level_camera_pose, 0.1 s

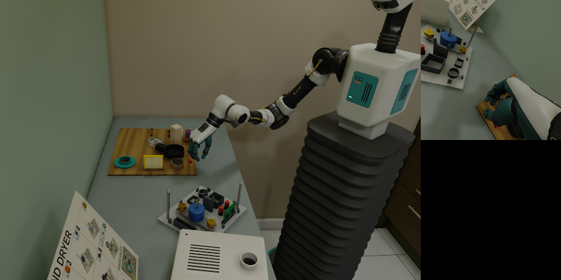R 12 675 1087, 0 100 0, -85 0 -53, 13, tips 15 33 125, 24 61 125, 6 60 125, -10 40 66, -22 39 59. Base. Camera 761, 4 48 88, 100 -8 0
R503669522500600500415500447013t500500500i500500500m500500500r500500500l500500500 B500500500

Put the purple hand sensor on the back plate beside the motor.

Rm500501500r500500499 B512522475
